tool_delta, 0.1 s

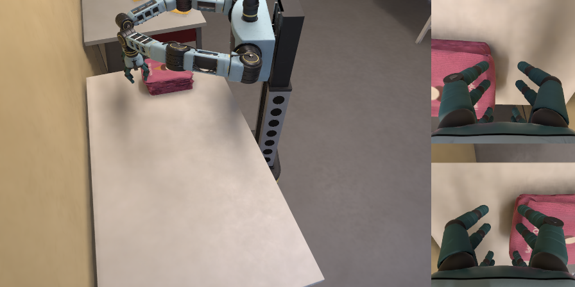R -420 957 1294, 0 100 0, 95 0 30, 46, tips 18 -31 131, 19 31 131, -19 31 131, -19 -31 131. L -384 957 1176, 1 100 0, -95 1 -30, 45, tips 19 31 131, 19 -31 131, -19 -31 131, -19 31 131. Base. Camera 1057, 0 78 62, 100 0 0

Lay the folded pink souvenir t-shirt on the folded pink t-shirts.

R500500489500500500504t500498500i500502500m500502500r500498500 L500500489500500500505t500502500i500497500m500498500r500502500 B500500500
